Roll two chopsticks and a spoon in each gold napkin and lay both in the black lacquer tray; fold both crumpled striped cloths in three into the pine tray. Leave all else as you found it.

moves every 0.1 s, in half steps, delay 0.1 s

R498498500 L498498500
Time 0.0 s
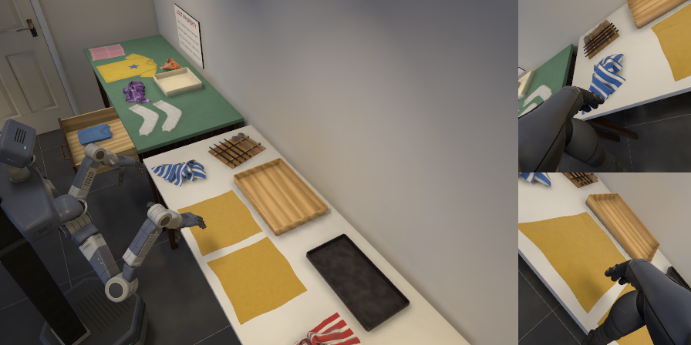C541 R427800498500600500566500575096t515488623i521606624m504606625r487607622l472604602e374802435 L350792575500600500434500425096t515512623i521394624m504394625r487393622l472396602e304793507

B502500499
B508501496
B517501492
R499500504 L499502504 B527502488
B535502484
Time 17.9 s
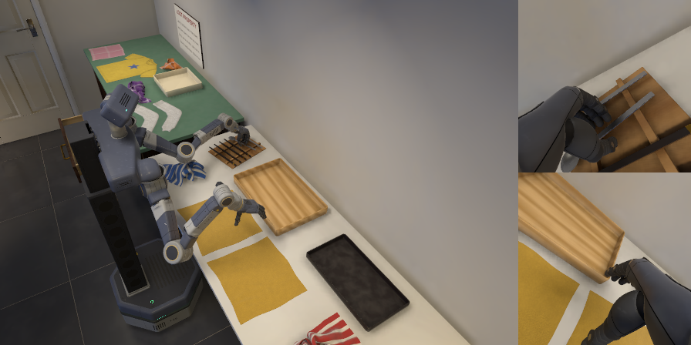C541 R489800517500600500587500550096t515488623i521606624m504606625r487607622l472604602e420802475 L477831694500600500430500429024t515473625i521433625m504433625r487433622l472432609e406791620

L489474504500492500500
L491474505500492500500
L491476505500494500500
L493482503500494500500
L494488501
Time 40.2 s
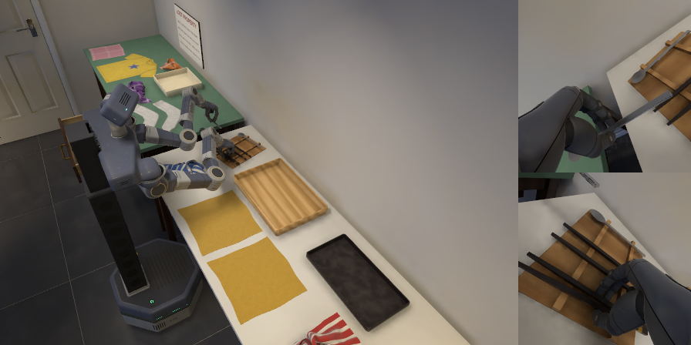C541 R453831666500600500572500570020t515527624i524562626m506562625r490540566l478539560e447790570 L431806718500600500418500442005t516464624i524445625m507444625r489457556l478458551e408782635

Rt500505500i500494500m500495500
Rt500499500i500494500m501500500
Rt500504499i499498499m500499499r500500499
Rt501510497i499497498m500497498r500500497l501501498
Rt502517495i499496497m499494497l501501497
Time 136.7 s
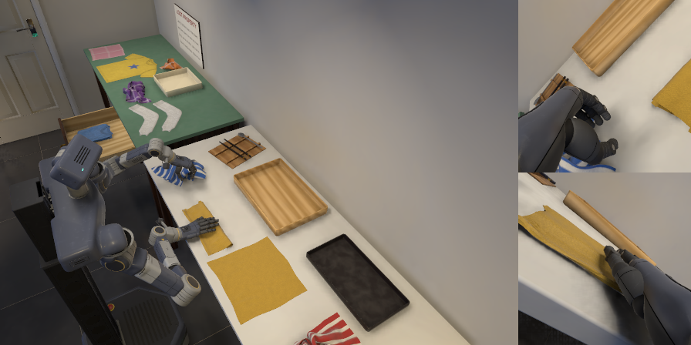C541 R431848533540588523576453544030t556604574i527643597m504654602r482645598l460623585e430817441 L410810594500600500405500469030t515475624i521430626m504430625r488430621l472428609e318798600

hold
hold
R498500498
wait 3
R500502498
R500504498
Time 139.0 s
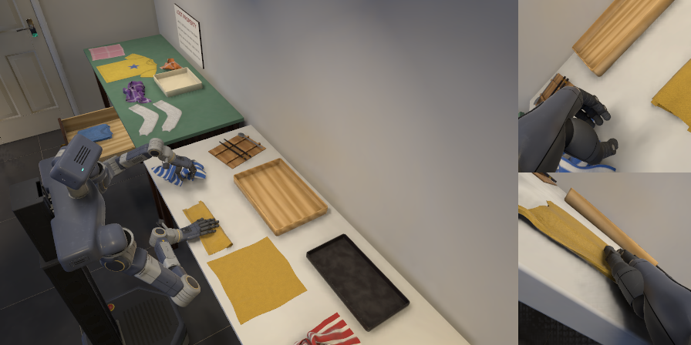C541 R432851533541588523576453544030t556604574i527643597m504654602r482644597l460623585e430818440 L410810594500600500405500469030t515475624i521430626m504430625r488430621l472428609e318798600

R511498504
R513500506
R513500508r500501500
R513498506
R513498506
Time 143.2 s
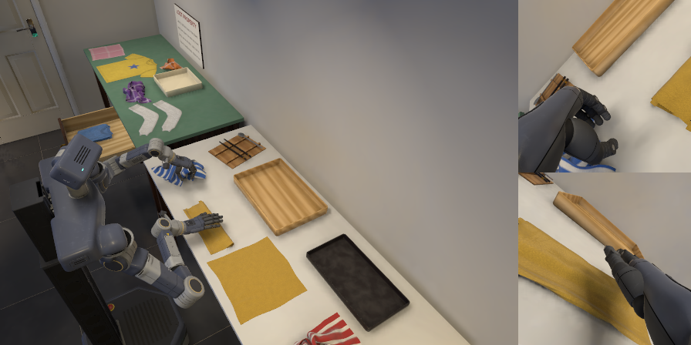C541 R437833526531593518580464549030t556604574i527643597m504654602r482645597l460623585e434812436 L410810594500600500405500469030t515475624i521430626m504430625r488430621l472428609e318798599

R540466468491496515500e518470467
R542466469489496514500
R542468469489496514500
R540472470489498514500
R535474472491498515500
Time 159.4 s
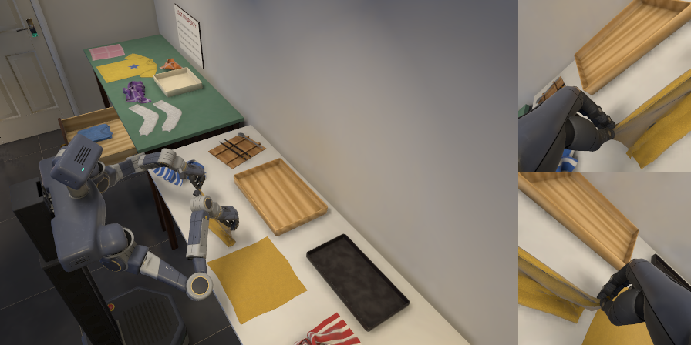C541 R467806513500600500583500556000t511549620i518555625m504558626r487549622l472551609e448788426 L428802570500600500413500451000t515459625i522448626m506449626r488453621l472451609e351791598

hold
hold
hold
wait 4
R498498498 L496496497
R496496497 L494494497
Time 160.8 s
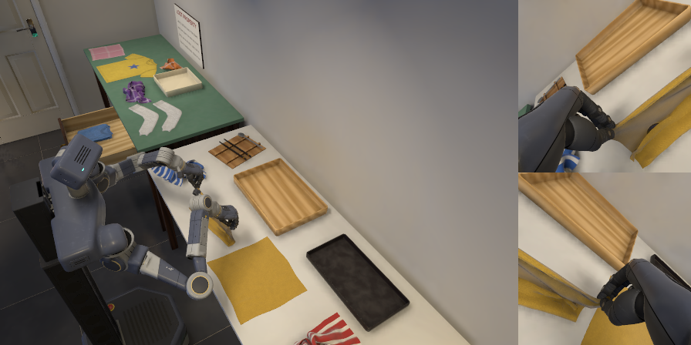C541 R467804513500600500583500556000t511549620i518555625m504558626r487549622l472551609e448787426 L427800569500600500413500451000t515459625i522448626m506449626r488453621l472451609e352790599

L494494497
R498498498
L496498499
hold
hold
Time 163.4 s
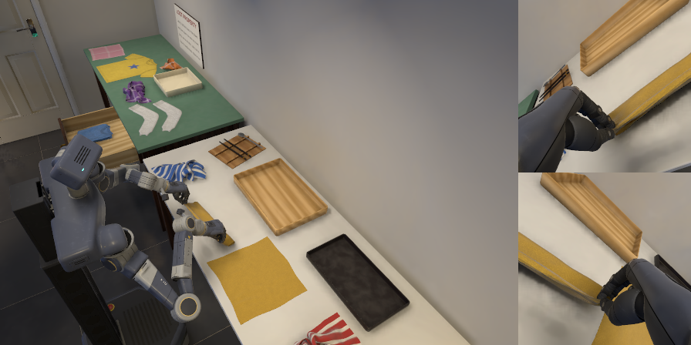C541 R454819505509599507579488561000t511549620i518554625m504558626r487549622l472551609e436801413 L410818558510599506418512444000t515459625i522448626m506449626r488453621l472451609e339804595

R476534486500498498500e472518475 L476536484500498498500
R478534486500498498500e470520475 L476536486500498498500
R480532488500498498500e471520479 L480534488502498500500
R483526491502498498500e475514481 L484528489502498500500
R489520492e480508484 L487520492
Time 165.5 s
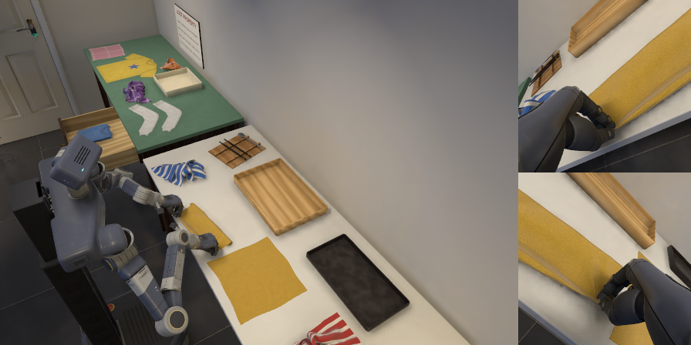C541 R445834500507600505578491562000t511549620i518554625m504558626r487549622l472551609e425808405 L402834553507600505420508441000t515459625i522448626m506449626r488453621l472451609e328811591

Rt506512494i502488495m500493496r500505500l499505500 Lt503475488i497513494m498505496r499494501l499494501
Rt504492501i499504499m500504498r500514501l499513501 Lt501498497i498496499m498491499r500489501l498486501
Rt502477504i497516501m500511499r500517500l500516500 Lt500515500i499485500m499487500r499477502l500480500
Rt503473504i499518501m500512499r500511499 Lt501519500i500485499m500485500r500484500
Rt502479503i499513501m500508500r500509499l501507499 Lt500518501i500485499m500488500r500490499l501491499
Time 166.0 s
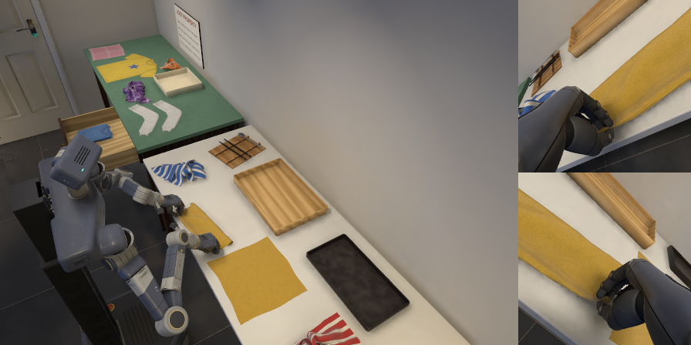C541 R445834500507600505578491562013t515536623i522562625m504565625r487564622l472565610e425808405 L402834553507600505420508441011t515465624i521439626m504439625r487436623l471435610e328811591

Rt500492501i499505500m500503500r500505500l500505500 Lt500507500i500494499m500494500r501497499l501496500
Rt500499500i499500500l500504500
Ri500499500
hold
Rt500501500
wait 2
R500492500 L498492500e505494505
R500484500498500502500 L498484500498500502500
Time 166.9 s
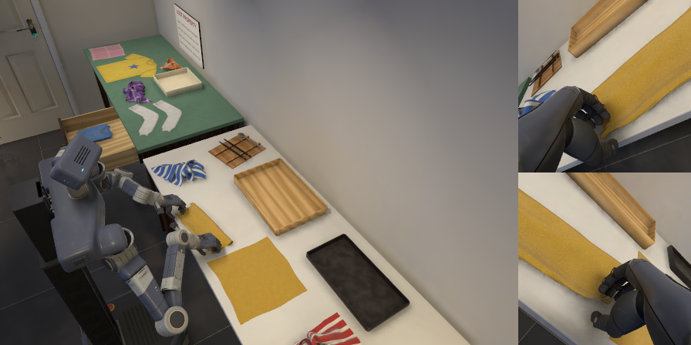C541 R445834500507600505578491563031t515524624i521569625m504570625r487570622l472572609e425808405 L402834553507600505420508441031t515476624i521430625m504430625r488431622l473428610e328811591

R498476500497498504500 L500476500497500504500
R498472500497498506500 L500474500497500506500
R498474500497500506500 L498476500497500504500
R500480500 L498480500497500504500
L498488500
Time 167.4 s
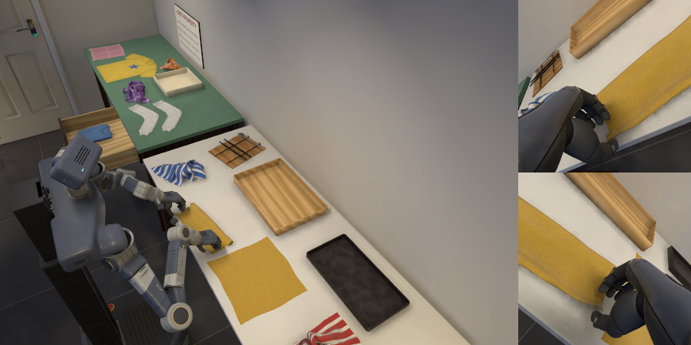C541 R445828500503600503577496563031t515524624i521569625m504570625r487570622l472572609e429806408 L402828553504600502419504441031t515476624i521430625m504430625r488431622l473428610e333810591

R498496500498500500500
hold
hold
hold
hold
R506498503 L506498503
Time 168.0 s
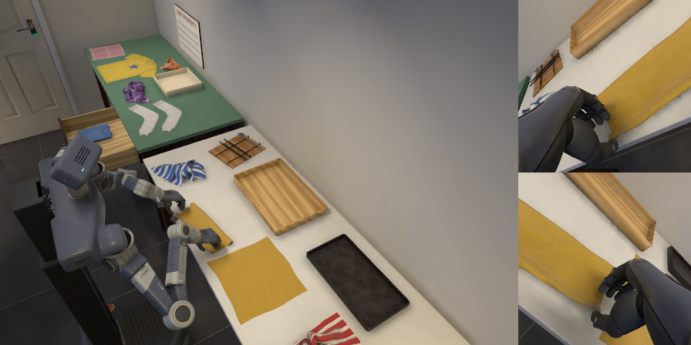C541 R445827500503600502577497563031t515524624i521569625m504570625r487570622l472572609e430805409 L402827553503600502419503441031t515476624i521430625m504430625r488431622l473428610e334810592

R515498509 L510498510
R526498517500498502500 L519498518500498500500
R536496524 L527496523498498502500
R542494527498498502500e529480523 L532494526498498502500e513486508
R544494528498498502500e529478523 L534494528498498502500
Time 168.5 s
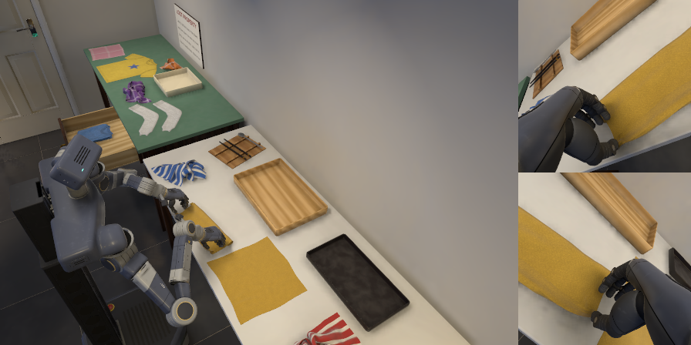C541 R451826504502600502577498564031t515524624i521569625m504570625r487570622l472572609e433804412 L406826556502600501420502440031t515476624i521430625m504430625r488431622l473428610e335809592

R544494528500496502500e524482524 L532496528500498502500
R538496525e519486521 L530496523500498500500
R527496519500498500500 L521496518500498500500
R518496511 L514496513500498500500
R507498505
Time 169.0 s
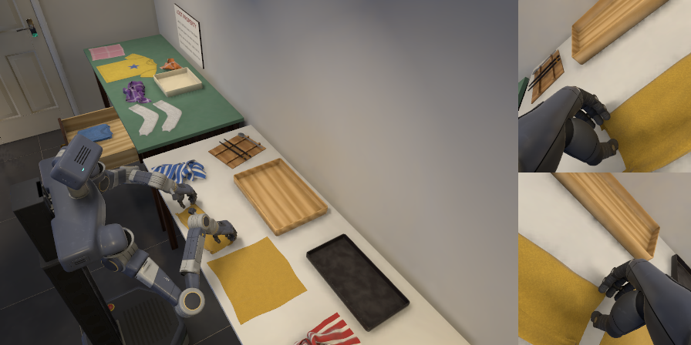C541 R462825510500600500575500566031t515524624i521569625m504570625r487570622l472572609e440799418 L415825563500600500421500439031t515476624i521430625m504430625r488431622l473428610e339806594

hold
hold
R498502498t500503500i500497500m500497500r500497500l500497500 L494502497500498500500t500496500i500502500m500503500r500503500l500503500
R498506498t500507499i500496499m500499500 L490506496500496500500i500503500
R496512497500498500500t500502500i500498500m500498500 L489512496500496500500t500497500
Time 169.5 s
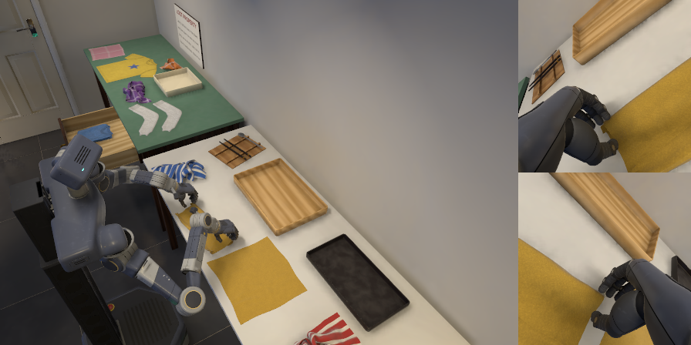C541 R463826511500600500575500566030t515525624i521569625m504569625r487569622l472571609e440799418 L415825564500600500422500438030t515475624i521430625m504431625r488431622l473429610e339806594

R494514497t500508498i500496499m500498499 L487514496500494500500t500496499i500501500
R496516497500498500500t502519494i500490497m500494498 L487516496t501487497i500505499m500503499
R496514499t500502500i500499500m500499500 L489516496500496500500t500498500i500500501m500501500
R498514500t501507498i500496499m500498500 L492514497t500492498i500504499m500503499
R498514500t499487504i500506502m500502502 L496514497t499508502i500499501m500499501
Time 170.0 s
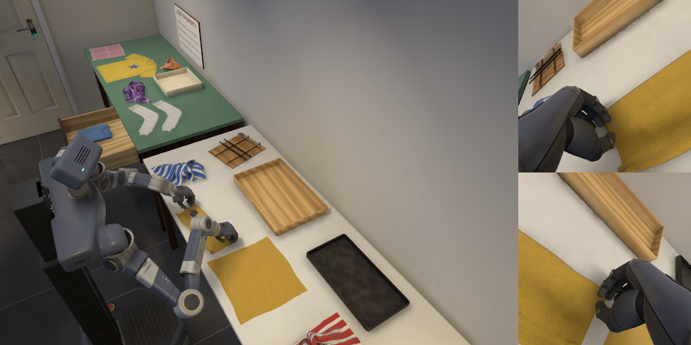C541 R462829511500600500574500567007t516540621i521560623m504564624r487567621l472569609e438801417 L412829563500600500424500435015t516465623i521435625m504435625r488434622l473431610e336808592

R498514498 L500514500
R498514498 L498514500
R498514500 L498512500
R498512500 L498510500
R498508500 L498508500
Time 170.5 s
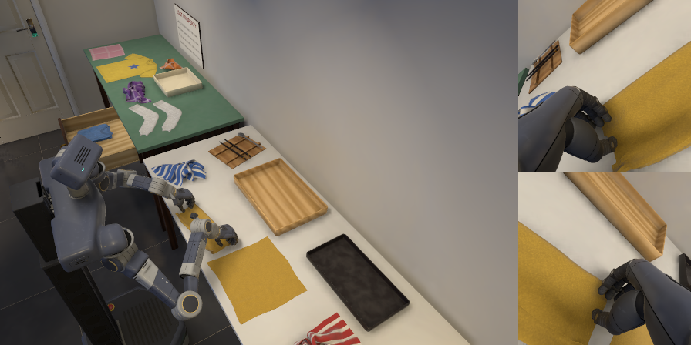C541 R462834511500600500574500567024t515528625i521566625m504566626r487567621l472569609e436803417 L412833563500600500425500434024t515473624i521434626m504434626r488434622l473431610e334810591

R498504500 L498506500
hold
hold
Rt500506500i500497501m500495500r500496500l500495500 Lt500495500i500505500m500504500r500505500l500505500
R500502500r500495500 Lt500494500i500506500m500505500r500506500
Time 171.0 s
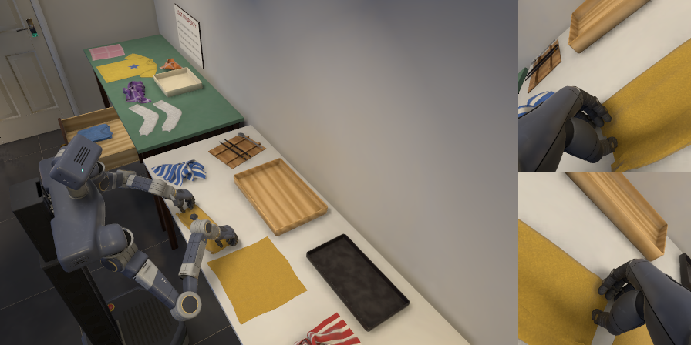C541 R462835511500600501574500567023t515528625i521565625m504566625r487567621l472569609e436804417 L412834563500600500425500434023t515473625i521434626m504434625r488434622l473431610e334811591

Rt500506500i500495500m500494500r500495500l501494500 L500502500t500494500i500506500m500505500r500506500l500506500
Rt500505500i500493500m500494500r500495500l501494500 Lt500495500i500506500m500505500r500506499l500506500
Rt500505500i500493500m500494500r500495500l500494500 Lt500495500i500506500m500505500r500506500l500506500
Rt500505500i500494500m500494500r500495500l500494500 Lt500495500i500507500m500505500r500506500l500506500
Rt500505500i500493500m500494500r500495500l500494500 Lt500495499i500507499m500505500r500505500l500506500
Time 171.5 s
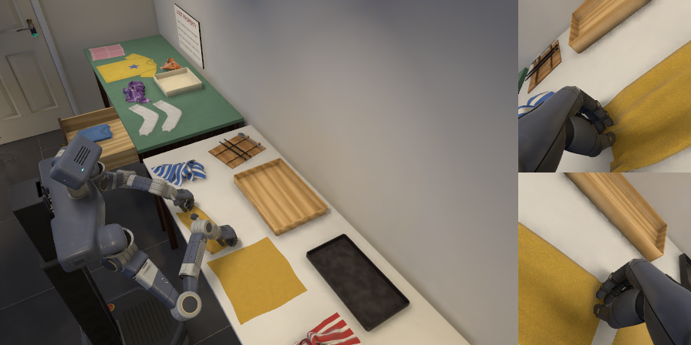C541 R463834511500600501574499567005t515537625i521557626m504556626r487558622l472559609e436804417 L412834563500600500425500434006t515464625i521443626m504443625r488444622l472441610e334811591

Rt499505500i500493500m500494500r500495500l500494500 Lt500494500i500507499m500505500r500506500l500506500
Rt499506500i500492499m500494500r500495500l500494500 Lt500494499i500507498m500505500r500505500l500506499
Rt500506499i500494498m500495499r500495500l500494500 Lt500494499i500506498m500505500r500505500l501505499
Rt500506499r500495500 Lt500497499i500504499m500505500
Rt501507498r500495500 Lt500495499i500502500m500501500
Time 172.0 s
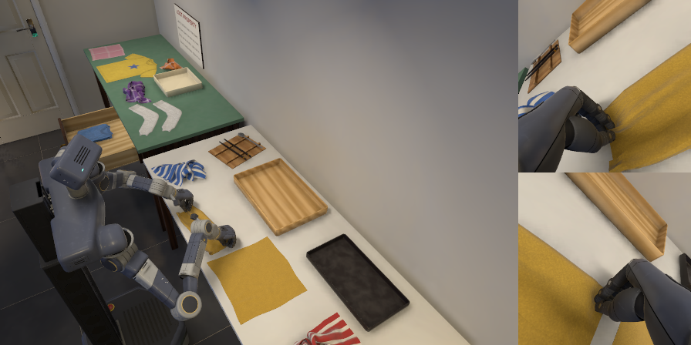C541 R462834511500600501574499567000t514541625i521550625m504549626r487551622l472550610e436804417 L412834563500600500425500434000t515463625i521448626m504449626r488452622l472450609e334811591

Rt502512496i499494498m500497498 Lt500490497i499505498m500501498
Rt502514495i499493497m500496498 Lt501485495i499507497m500502498
Lt501484495i499507497m500503498
Lm500503499
R500502500 L500502502
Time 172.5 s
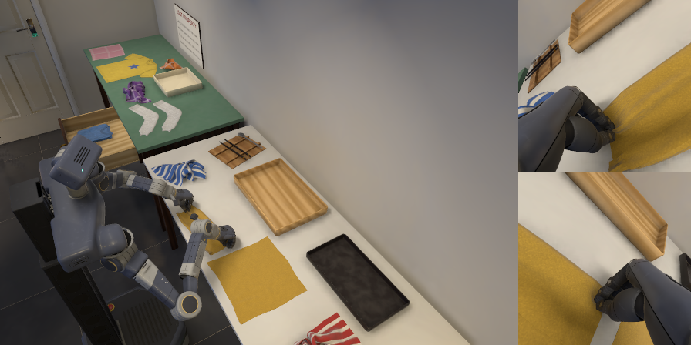C541 R462835511500600500574500567000t514543625i522550625m503547625r487547622l472548610e436804417 L412834563500600500425500434000t515463626i521450626m504450625r488453622l473451609e334811591

R502502502 L502502502
L502502502
R502502502 L502502502
R502502502 L501502504
R502502502 L503502505
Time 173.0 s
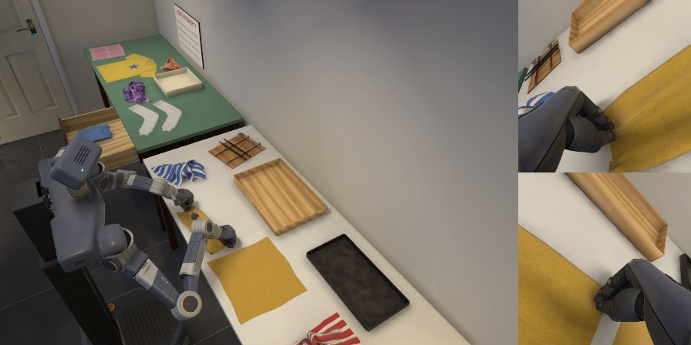C541 R463835511500600500574500567000t514543625i522550625m503547625r487546622l472548610e436804417 L413834563500600500425500434000t515463626i521450625m504450625r488453622l473451609e334810591

R502502502
R502502502 L502502502
R502502502
hold
R500502502 L500502500
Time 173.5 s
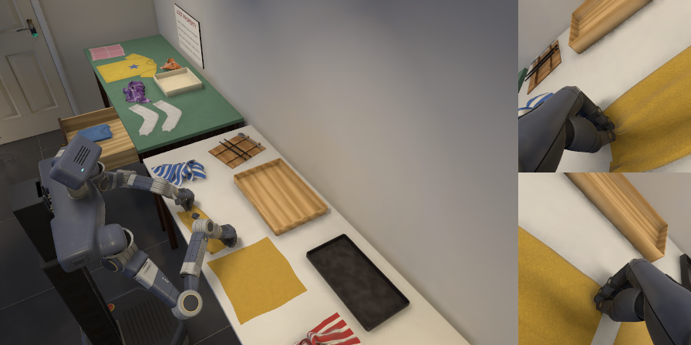C541 R464835512500600500574500567000t514543625i522550625m503547625r487546622l472548610e436803418 L414834564500600500425500434000t515463626i521450625m504450625r488453622l473451609e334810591

hold
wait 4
R500500500t502508497i499496498m500500499r500503500l499503500
R500496500t501494500i500509501m500512501r499512501l498514502
R500492502t501477501i500520502m500522502r499529502l499526501
R500486502t501475501i500524501m499525502r499527500l500525500
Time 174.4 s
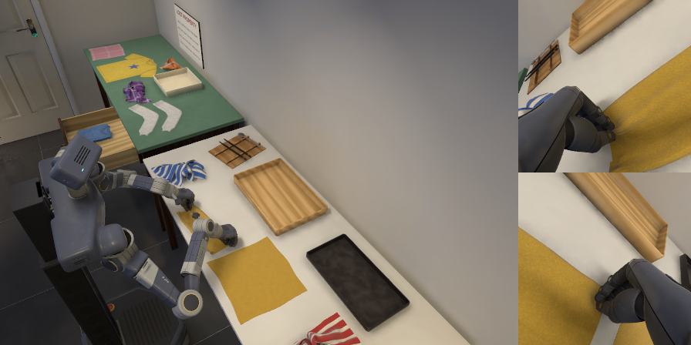C541 R464834512500600500574500567000t514541624i522554626m503554625r487554622l470557611e437803418 L414834564500600500425500434000t515463626i521450625m504450625r488453622l473451609e334810591

R498486502t500479499i499519499m501515499r501518499l502514499
R498490502i499511499m501511499r501508498l502508498e510486502
R500494502t500495499i500505499m501506499r501503499l502505499e508488501 Le499494504
R500496500l501504499e504496503
R500498500
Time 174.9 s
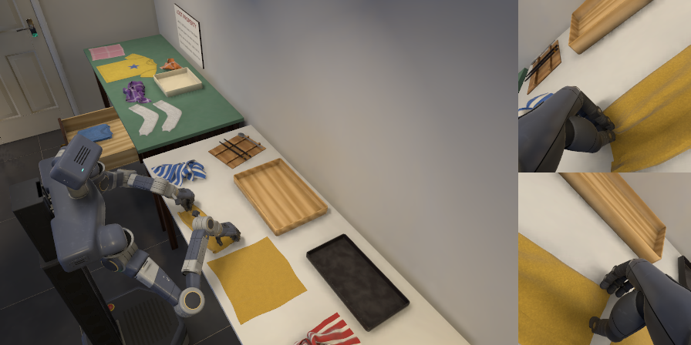C541 R464832513500600500574500567047t515516624i521578626m504578626r487579621l473580609e439801419 L414834564500600500425500434000t515463626i521450625m504450625r488453622l473451609e334810591

R500496502
hold
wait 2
R498500502
R498502502
R498504500
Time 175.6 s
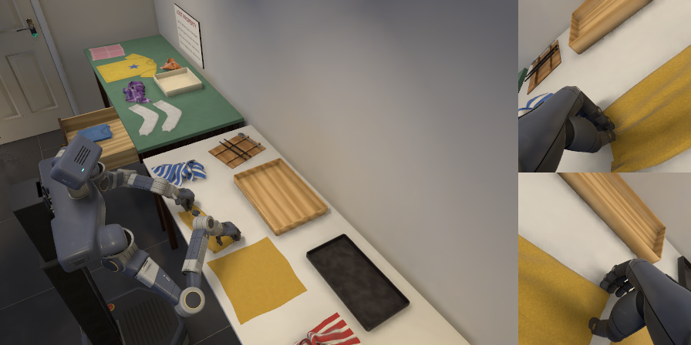C541 R464831513500600500574500567049t515515624i521578625m504578625r487579621l473581609e439801419 L414834564500600500425500434000t515463626i521450625m504450625r488453622l473451609e334810592

R498506500
R498510500
R498512500
R500510498
R500506498
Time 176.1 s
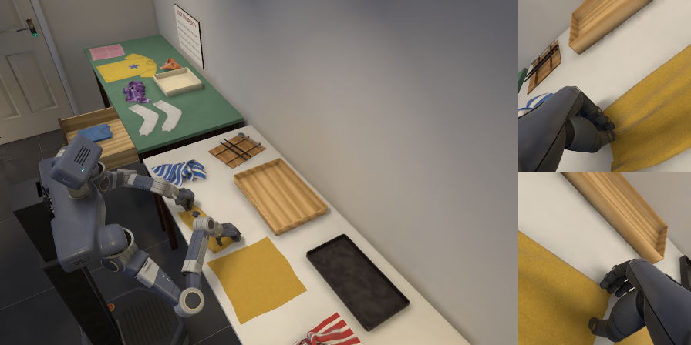C541 R464834513500600500574500567049t515515624i521578625m504578625r487579621l473581609e438802419 L414834564500600500425500434000t515463626i521450625m504450625r488453622l473451609e334810592

R498504500
R498504500
R498502500
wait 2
Rt500506500i500495500m500495500r500495500l500495500
hold
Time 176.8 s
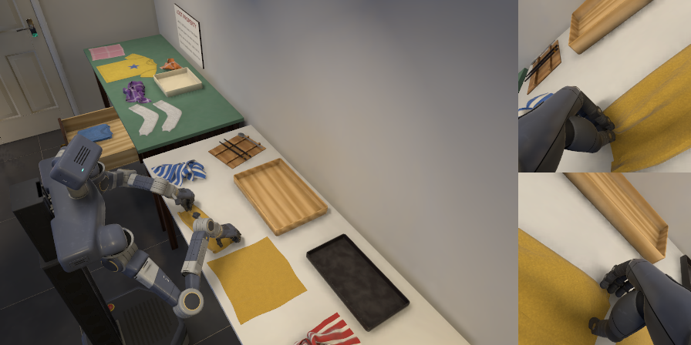C541 R464835513500600501574500567048t515515624i521578625m504578625r487579621l473581609e437803419 L414834564500600500425500434000t515463626i521450625m504450625r488453622l473451609e334810592

Ri500495500r500495500l500495500
Rt500504500i500495500m500496500r500495500l500495500
Rt500504500i500495500m500496500r500495500l500495500
Ri500495500m500496500r500495500l500495500
Rt500504500i500495500m500496500r500495500l500495500
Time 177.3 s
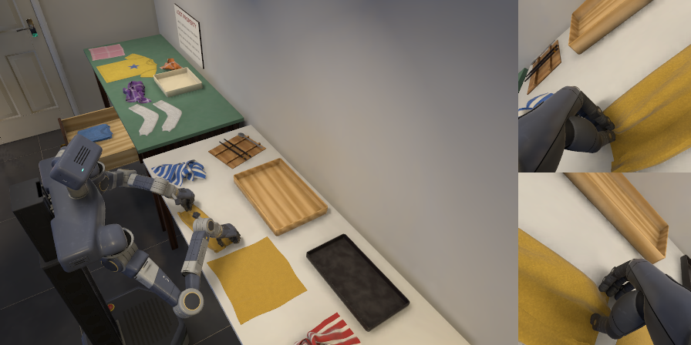C541 R464835513500600500574500567034t515522624i521571625m504571625r487571621l473573609e438803419 L414834564500600500425500434000t515463626i521450625m504450625r488453622l473451609e334810592

Rt500504500i500495500m500496500r500495500l500495500
Rt500504500i500494500m500496501r500495500l500495500
Rt500504500i500494500m500496501r500495500l500495500
Rt500505500i500494500m500496500r500495500l500495500
Rt500505500i500494500m500495500r500495500l500495500
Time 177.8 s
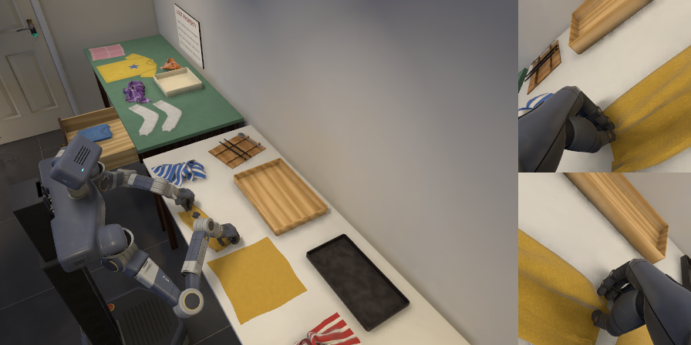C541 R464835513500600500574500567023t515526624i521563626m504564625r487563621l472565609e438803419 L414834564500600500425500434000t515463626i521450625m504450625r488453622l473451609e334810592

Rt500505500i500493500m500495500r500495500l500495500
Rt500505500i500493499m500495500r500495500l500495500
Rt500505500i499492499m500495500r500495500l500495500
Rt500505500i499493499m500495500r500495500l500495500
Rt500506500i500494499m500495500r500495500l500495500
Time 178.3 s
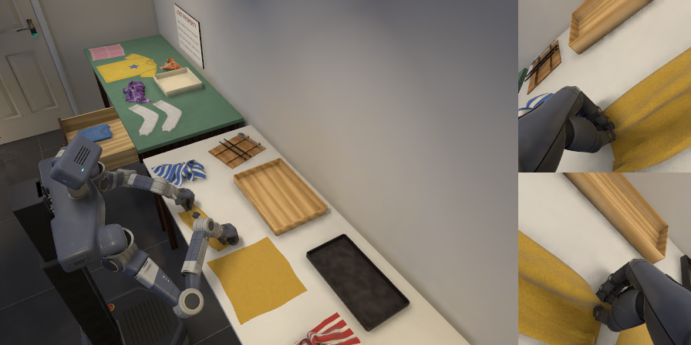C541 R464835513500600501574500567008t515533625i521554626m504557625r487555622l472557609e438803419 L414834564500600500425500434000t515463626i521450626m504450625r488453622l473451609e334810592

Rt500506500i500494499m500495500r500495500l501495500
Rt500508500m500495500r500495500l501495500
Rt500503499m500495500
Rt500508498m500498499
Rt501513496i499493498m500497498
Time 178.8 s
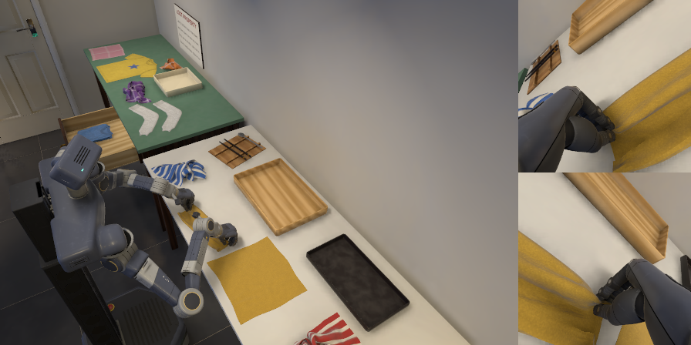C541 R464834513500600500574500567000t515535626i521551626m504550626r487548622l473549609e438802419 L414834564500600500425500434000t515463626i521450626m504450625r488453622l473451609e334810592

Rt501517495i499492497
hold
hold
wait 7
Rt502525491i499488495m501495497 Lt502476491i499511496m501505498
Rt504536484i498482492m501492496 Lt504465484i498517492m501508496
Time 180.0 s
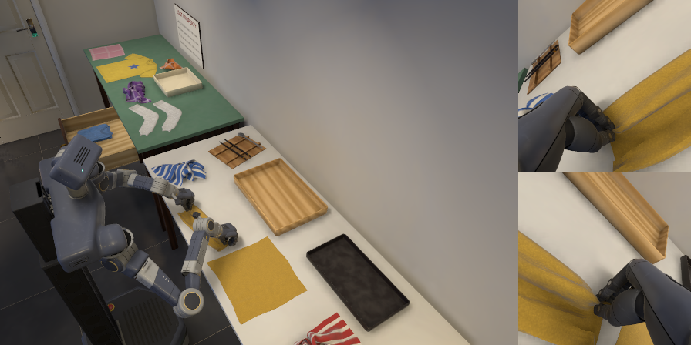C541 R464835513500600500574500567000t515536626i521550625m504550625r487547622l473549609e438803419 L414834564500600500425500434000t515463626i521450626m504450625r488453622l473451609e334810592

Rt505540480i497480490m501490495 Lt505460480i498520490m501509495
Ri496480490
R500502500t506539480 L500500500
R500498500 L500498500
R500494498 L498492502
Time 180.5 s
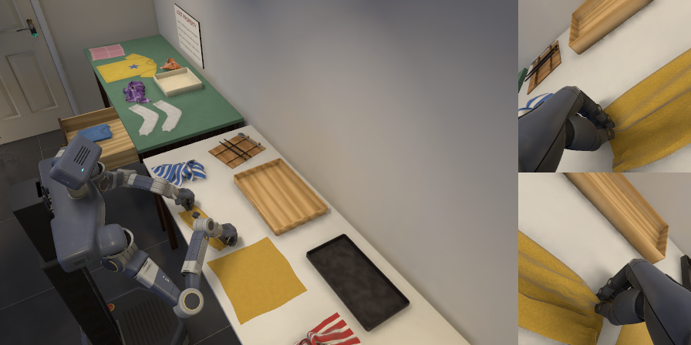C541 R464835513500600500574500567000t514538625i522551626m504550625r487547622l473549609e438803419 L414834564500600500425500434000t515459625i522447626m505452624r488453622l473451609e334810592

R500492498 L498486500
R498488500 L498482500
R498484500 L498480500
R498484500 L498480500
R498486500 L498480498
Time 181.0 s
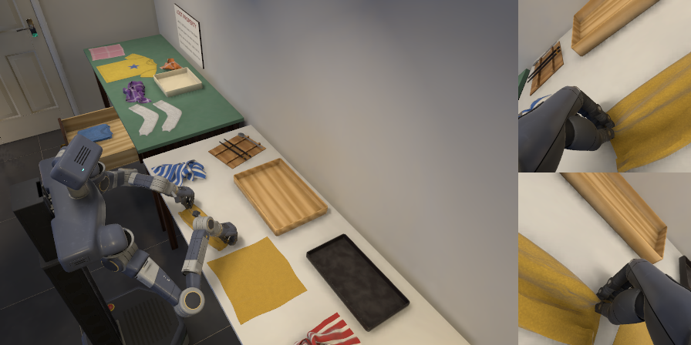C541 R464832513500600500574500567000t514539625i522551626m504550626r487547622l473549609e438802419 L414831564500600500425500434000t515459625i521447626m505452624r488453622l473451609e336808592

R498486500 L498482498
R498488500 L498484500
R498490500 L498488500
L498492500
R498496498
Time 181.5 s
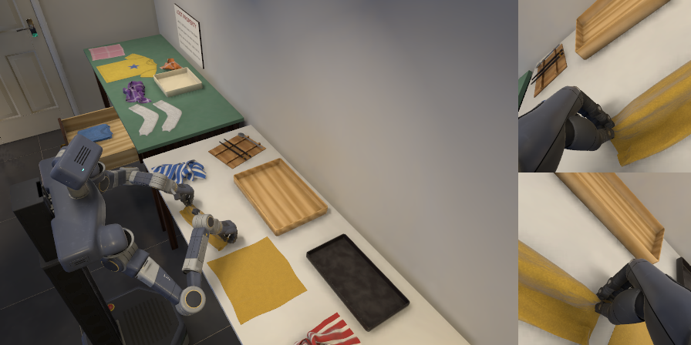C541 R464829514500600500574500567000t514539625i522551626m504550626r487547622l473549609e439800420 L414827564500600500425500434000t515459625i521447626m505452624r488453622l473451609e338807593

L498498500
hold
hold
hold
hold
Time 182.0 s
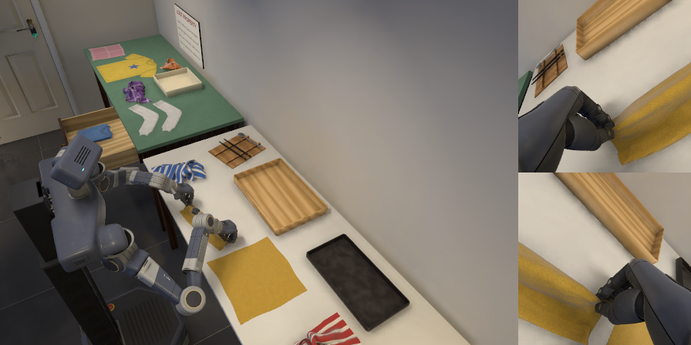C541 R464829513500600500574500567000t514540625i522551626m504550626r487547622l473549609e440800420 L414826564500600500425500434000t515459625i521447626m505452624r488453622l473451609e339807593

hold
R498496500 L500496500
R498494500 L500494500
R498490500 L500490500
R498486498 L500488502
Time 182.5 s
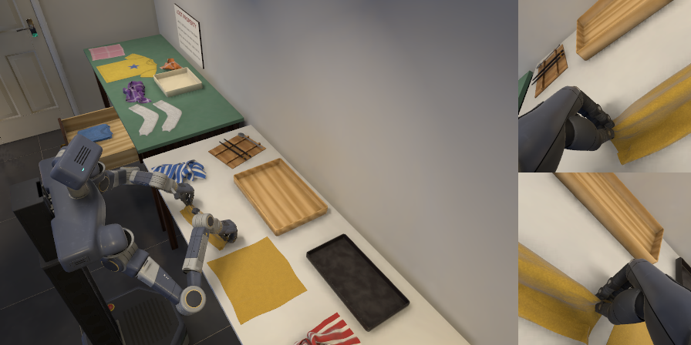C541 R464828513500600500574500567000t514540625i522551626m504550626r487547622l473549609e440800420 L414826564500600500425500434000t515459625i521447626m505452624r488453622l473451609e339807593

R498484498 L502484502500502500500
R498484500500502500500 L502484502
R498484500 L504486503e507488507
R498486500500502500500 L503486505500502500500e505486507
R496486497500502500500 L503488505
